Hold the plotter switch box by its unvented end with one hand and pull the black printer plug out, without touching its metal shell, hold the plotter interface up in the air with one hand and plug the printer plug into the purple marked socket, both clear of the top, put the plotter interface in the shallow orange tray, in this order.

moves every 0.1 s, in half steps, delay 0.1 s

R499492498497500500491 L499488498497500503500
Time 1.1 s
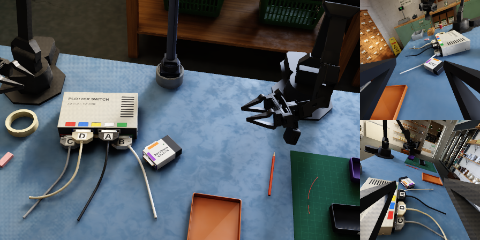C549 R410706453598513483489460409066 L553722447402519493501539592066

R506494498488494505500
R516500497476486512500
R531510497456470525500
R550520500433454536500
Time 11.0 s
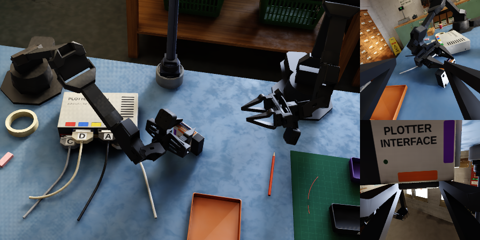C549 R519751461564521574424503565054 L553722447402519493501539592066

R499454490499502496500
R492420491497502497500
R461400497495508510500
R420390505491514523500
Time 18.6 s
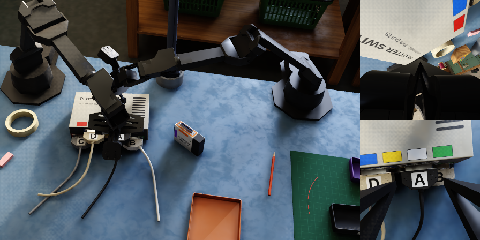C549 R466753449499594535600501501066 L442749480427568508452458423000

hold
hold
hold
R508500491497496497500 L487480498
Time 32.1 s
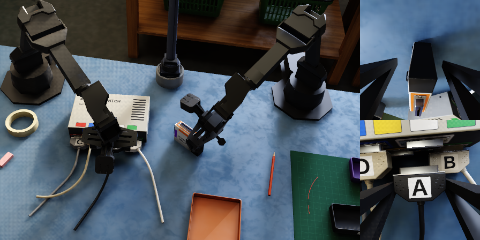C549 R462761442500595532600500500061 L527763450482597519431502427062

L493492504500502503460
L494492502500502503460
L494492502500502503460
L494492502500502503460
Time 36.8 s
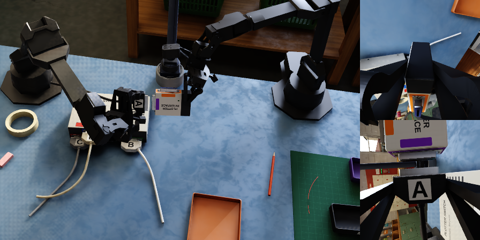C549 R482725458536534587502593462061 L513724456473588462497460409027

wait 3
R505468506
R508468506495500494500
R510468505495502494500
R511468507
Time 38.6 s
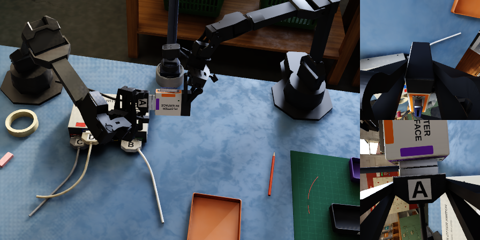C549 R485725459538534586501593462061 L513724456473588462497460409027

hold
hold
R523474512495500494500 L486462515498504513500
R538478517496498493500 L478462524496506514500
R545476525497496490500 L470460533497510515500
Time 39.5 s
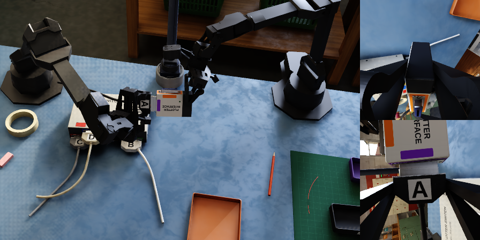C549 R487725458539535585501592462061 L514724455473588461498459409027

R571468568497486484500 L427452581499524527500
R573468569 L425452585
R574468571499486483500 L424452586
R571468571499488483500
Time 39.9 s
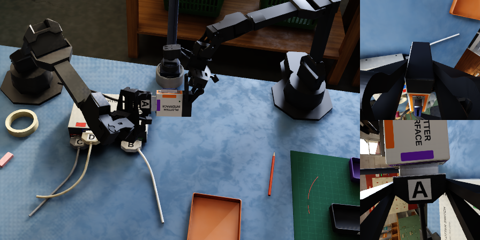C549 R487724458538535586502592462061 L514723455472588461498459409027

L427454586
R567470569
R564470566 L431454583
R551472551497490487500 L445458565498520520500
R536474535497492490500 L462462545497514515500
R518478521496494493500 L478464529498508513500
R505480509496496495500 L493468514498504507500
R497482503497496497500 L500470506497502505500
R493482498496498498500 L504472502497500505500
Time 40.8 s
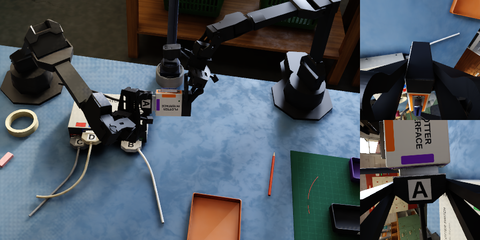C549 R487724458538534586503592462061 L513723455472588461498459409027

R497482500 L501470502
R503482503496498495500 L497470505498502507500
L495470507
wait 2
R504480502496498495510
hold
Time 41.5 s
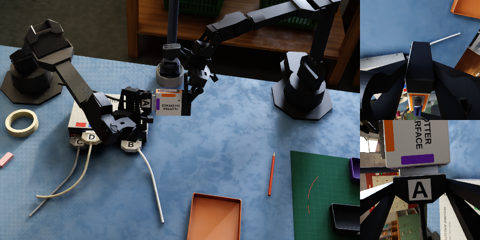C549 R487725459537535586503592462061 L513723456472588461498459409027

hold
hold
hold
hold
R492478481497500497500 L495468504495502510500
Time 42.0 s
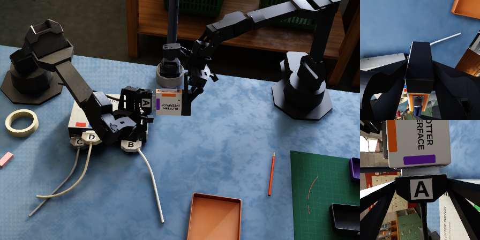C549 R487724458536535586504592461066 L513724456472588462498460409027

R479468460496502495500 L496468501
R452452444486510496500
R425436437472520495500
R409426443454528495500 L498466504497500508500
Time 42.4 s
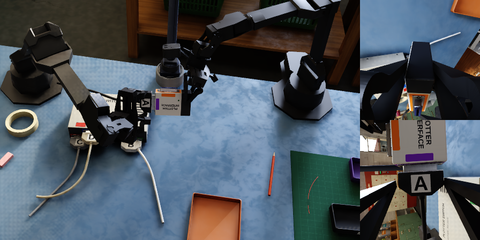C549 R484723454537536586503592460066 L513724456472588461497459409027

R404418461438530492500 L500468500497498508500
R407426474428526493500 L511474485494488508500
R411436482425522496500 L524484464491476505500
R411440482424520497500 L542490435487458503500
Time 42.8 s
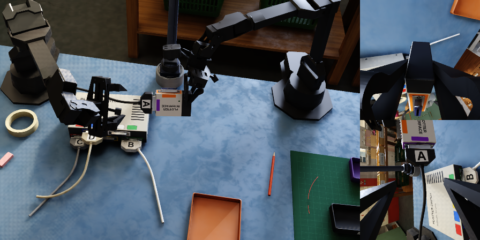C549 R470715447549558565497576435066 L514724455473588460500459409027

R412442480423516500500 L557492409481442503500
R414444479422514501500 L563492389479432503500
R417448479422510504500 L563490380477428501500
R419450480423506505500 L561486377477428498500
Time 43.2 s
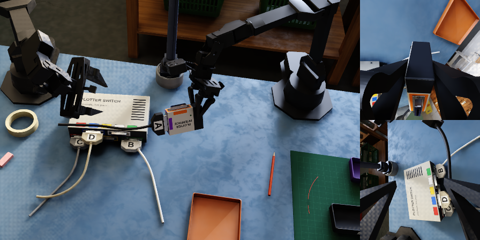C549 R457709443553578533490545411066 L522726443488584447528452417027

R422452480427504507500 L558478377476428497500
R428454480434504509500 L559480381478426495500
R438458482443502507500 L560482386478426493500
R450462488456502506500 L560486383481426490500
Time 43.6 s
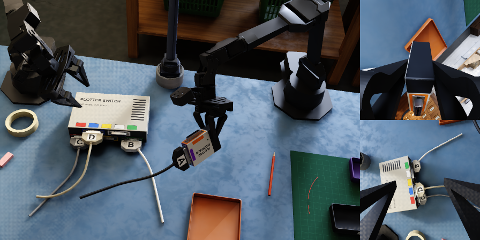C549 R446704440549587502487509401066 L532727425515578440555443439027

R462466493464500504500 L559488378482426489500
R475472495 L558488374484424487500
L556492378484426487500
L547510402487440490500
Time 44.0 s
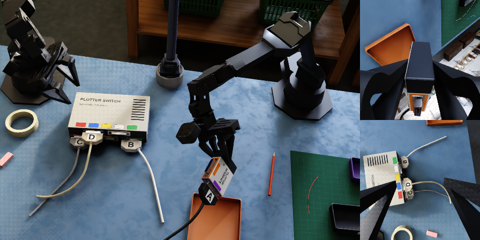C549 R441701439546588488488493401066 L540729407545572447568434468027

L535530430489456493500
L519546460
L504556480
L497566490
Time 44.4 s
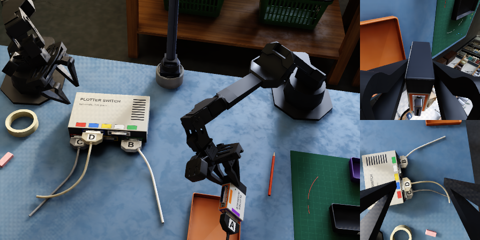C549 R440701438546588488488492401066 L546738397560568457569429485027

L498576494496498501500
L497572497
L499552498
L499524498
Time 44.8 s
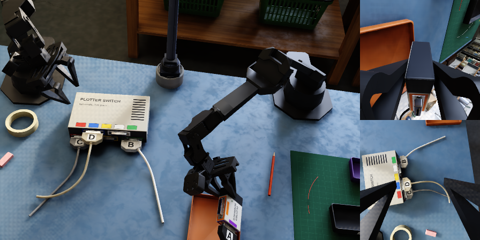C549 R440701438546588488488492401066 L546752396561567458569429487027

hold
hold
hold
hold
L493490495492504497500
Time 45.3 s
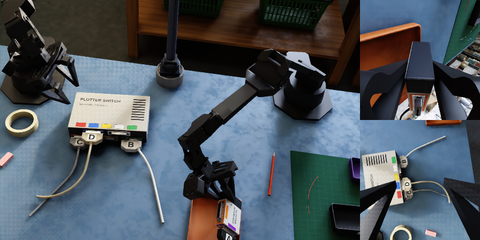C549 R440701438546588488488492401066 L546755397561567458569429486027

L489498496488508489500
L487502498
L487504500489506493500
L490502501
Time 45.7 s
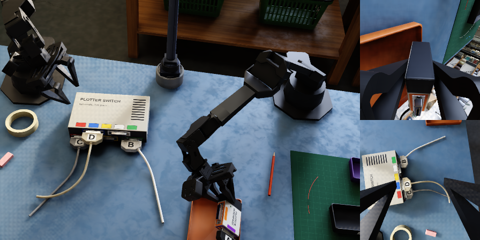C549 R440701438546588488488492401066 L546758396563564455565426486027

L495500497
L496496495
L496492495
hold
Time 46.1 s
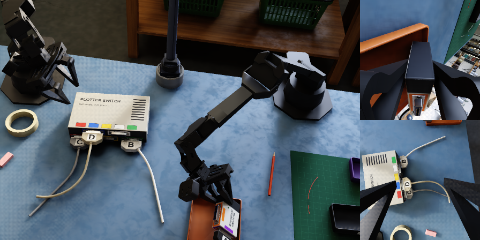C549 R440701438546588488488492401066 L545760396563562453564425487027

hold
hold
hold
L497490497498500501534
hold
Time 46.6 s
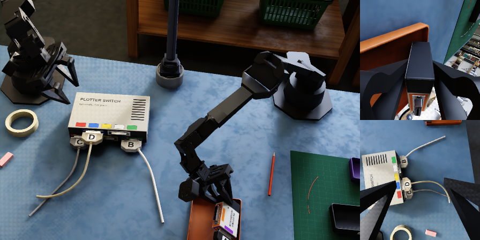C549 R440701438546588488488492401066 L545760396563561453564424488027

hold
hold
hold
hold
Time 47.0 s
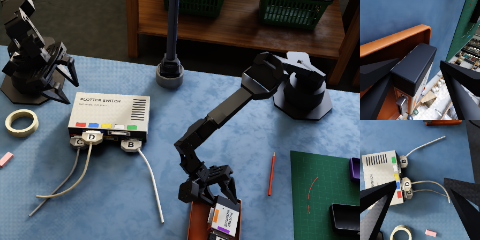C549 R440701438546588488488492401066 L545761397563562453564424487060

hold
hold
hold
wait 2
L486478496497502508500
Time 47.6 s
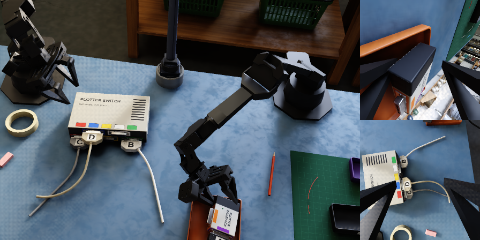C549 R440701438546588488488492401066 L545761397563562453564424487061

L476474500498502513500
L466472500499502517500
L462468501498502520500
L457470502497500521500
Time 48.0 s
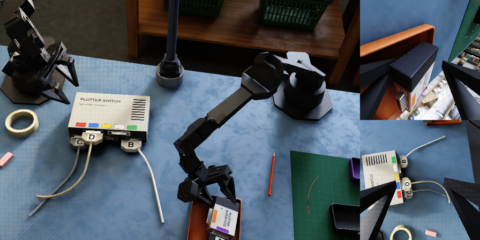C549 R440701438546588488488492401066 L543761397561565454567427486061

L457474502497500524500
L454466502495500528500
L453452503495502531500
L454430505496502532500
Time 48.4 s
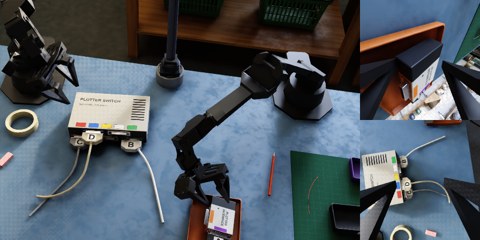C549 R440701438546588488488492401066 L538761398554571455574434486061

L457400502496502532500
L467370502495502531500
L477354504496500529500
L488344508495500528500
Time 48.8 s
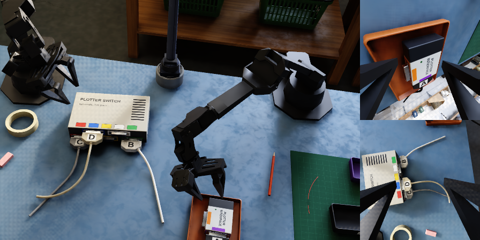C549 R440701438546588488488492401066 L533755399545578457581444484061

L494342508495498528500
L498356507495498525500
L501376504495498522500
L504404502
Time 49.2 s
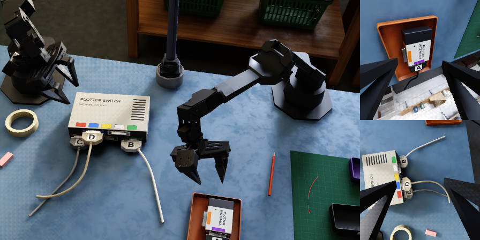C549 R440701438546588488488492401066 L532739401537583458586452483061

hold
hold
L503446495
hold
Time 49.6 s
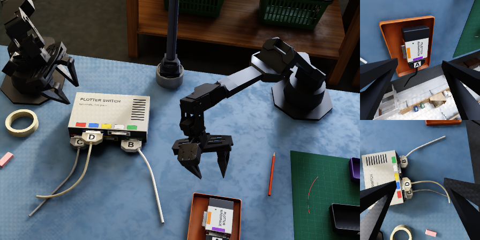C549 R440701438546588488488492401066 L532735402536584459587455483061

hold
hold
hold
hold
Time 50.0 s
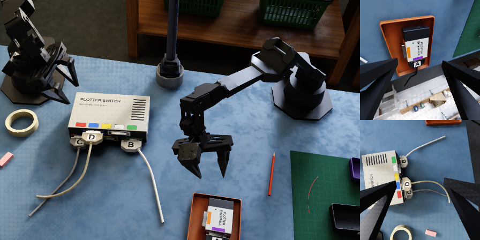C549 R440701438546588488488492401066 L532735402535584459588455483061

hold
hold
hold
hold
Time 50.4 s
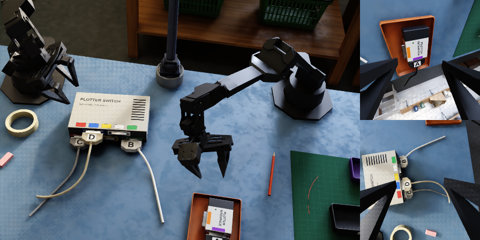C549 R440701438546588488488492401066 L532735402535584459588455483061

hold
hold
hold
hold
hold
hold
hold
hold
hold
R496482501
done
